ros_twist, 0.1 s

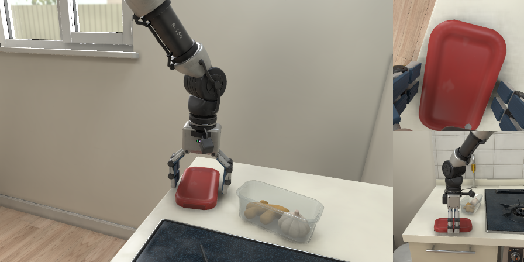R 583 99 17, 3 5 -100, 81 -59 0, 113. Camera 294 -401 327, 46 84 -28, 88 -47 4

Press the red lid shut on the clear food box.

twist: {linear: {x: -0.001, y: -0.001, z: -0.005}, angular: {x: 0.00, y: 0.00, z: 0.00}}
gripper: {position: 0.113}
